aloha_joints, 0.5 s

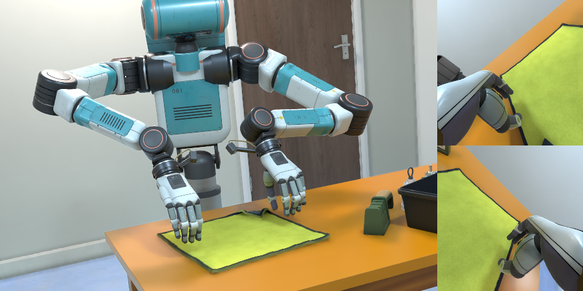R joints 99 28 -115 94 -126 41 -118, 605 -22 45, 0 0 -100, 90 44 0, 45, tips 15 18 122, 21 78 123, 4 77 123, -13 78 120, -28 80 107. L joints 53 50 -64 124 26 -97 87, 496 200 46, 0 0 -100, -90 -45 0, 45, tips 15 -18 122, 21 -77 123, 4 -77 123, -12 -78 119, -28 -79 107. Torso joints 314. Camera 1951 50 507, -98 1 -20, 3 99 -10
[0.928, 0.877, -1.108, 2.158, 0.453, -1.686, 1.523, 0.48, 0.015, -0.018, 0.122, 0.021, -0.077, 0.123, 0.004, -0.077, 0.123, -0.012, -0.078, 0.119, -0.028, -0.079, 0.107, 1.722, 0.487, -2.012, 1.646, -2.200, 0.723, -2.059, 0.48, 0.015, 0.018, 0.122, 0.021, 0.078, 0.123, 0.004, 0.077, 0.123, -0.013, 0.078, 0.120, -0.028, 0.080, 0.107, 0.314]

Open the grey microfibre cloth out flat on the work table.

[0.930, 0.874, -1.107, 2.160, 0.472, -1.686, 1.509, 0.48, 0.015, -0.017, 0.122, 0.021, -0.077, 0.123, 0.004, -0.077, 0.123, -0.012, -0.078, 0.119, -0.028, -0.079, 0.107, 1.719, 0.485, -2.012, 1.646, -2.204, 0.724, -2.055, 0.48, 0.015, 0.018, 0.122, 0.021, 0.078, 0.123, 0.004, 0.077, 0.123, -0.013, 0.078, 0.119, -0.028, 0.080, 0.107, 0.314]
